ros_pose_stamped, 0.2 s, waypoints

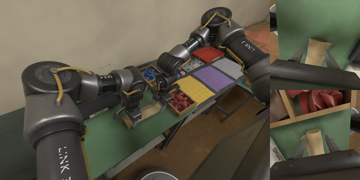R 430 -201 39, 0 0 -100, -100 7 0, 63. L 448 -18 38, 0 0 -100, 100 -7 0, 63. Base. Camera 198 175 615, 52 -43 -74, -60 -80 5
right_pose: {position: {x: 0.4304, y: -0.2012, z: 0.0394}, orientation: {x: 0.680, y: -0.733, z: 0.000, w: 0.001}}
right_gripper: {position: 0.0632}
left_pose: {position: {x: 0.4477, y: -0.0181, z: 0.0378}, orientation: {x: 0.733, y: 0.680, z: 0.000, w: 0.002}}
left_gripper: {position: 0.0626}
base: {forward: 0.0000, left: 0.0000, turn_left: 0.000}

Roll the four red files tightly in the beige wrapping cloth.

right_pose: {position: {x: 0.4306, y: -0.2011, z: 0.0264}, orientation: {x: 0.680, y: -0.733, z: 0.001, w: 0.000}}
right_gripper: {position: 0.0627}
left_pose: {position: {x: 0.4480, y: -0.0177, z: 0.0255}, orientation: {x: 0.733, y: 0.680, z: 0.001, w: 0.003}}
base: {forward: 0.0001, left: 0.0000, turn_left: 0.000}
